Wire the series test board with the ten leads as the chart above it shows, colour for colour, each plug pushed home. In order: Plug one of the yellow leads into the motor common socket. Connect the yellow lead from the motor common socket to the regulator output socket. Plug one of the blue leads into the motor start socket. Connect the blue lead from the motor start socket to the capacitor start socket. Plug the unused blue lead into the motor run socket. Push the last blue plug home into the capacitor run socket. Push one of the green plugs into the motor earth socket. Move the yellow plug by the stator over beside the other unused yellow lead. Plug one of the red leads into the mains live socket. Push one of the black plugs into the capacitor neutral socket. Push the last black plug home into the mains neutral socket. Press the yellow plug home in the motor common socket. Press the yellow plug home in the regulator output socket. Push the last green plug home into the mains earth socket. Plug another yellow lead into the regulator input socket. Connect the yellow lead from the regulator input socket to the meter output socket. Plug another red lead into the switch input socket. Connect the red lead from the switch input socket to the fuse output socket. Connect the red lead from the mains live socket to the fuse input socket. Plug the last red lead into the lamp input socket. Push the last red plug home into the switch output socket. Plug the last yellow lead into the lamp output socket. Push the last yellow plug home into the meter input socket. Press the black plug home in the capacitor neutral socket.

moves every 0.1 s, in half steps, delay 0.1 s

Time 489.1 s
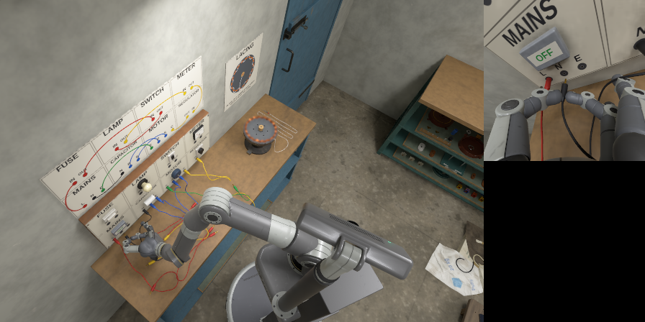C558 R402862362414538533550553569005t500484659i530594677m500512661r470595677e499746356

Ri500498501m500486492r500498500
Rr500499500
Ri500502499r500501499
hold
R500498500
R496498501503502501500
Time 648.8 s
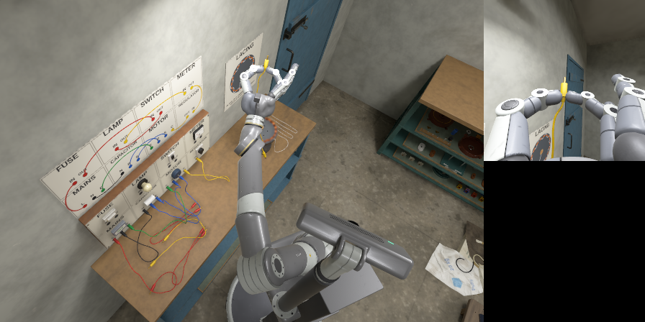C558 R535684455516456589598500483005t500484659i530594677m500512661r470594676e531709296

hold
hold
hold
hold
hold
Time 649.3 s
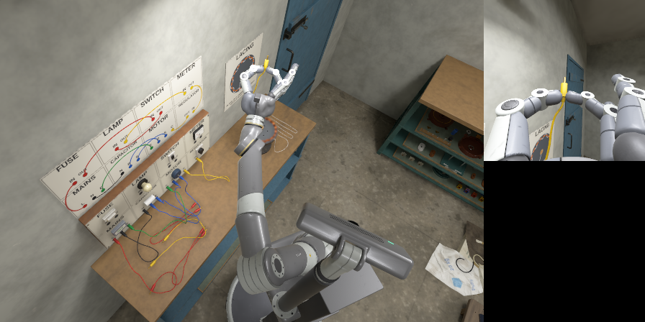C558 R535684455516456589598500483005t500484659i530594677m500512661r470594676e531709296

hold
hold
hold
hold
hold
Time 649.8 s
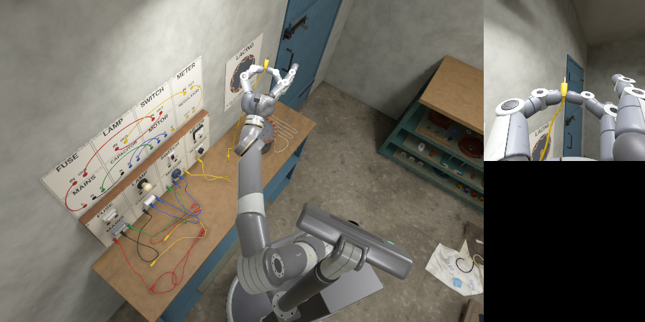C558 R535684455516456589598500483005t500484659i530594677m500512661r470594676e531709296

hold
hold
hold
hold
hold
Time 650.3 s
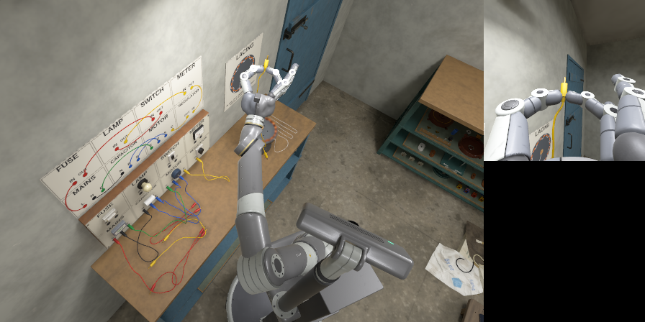C558 R535684455516456589598500483005t500484659i530594677m500512661r470594676e531709296

hold
hold
hold
hold
hold
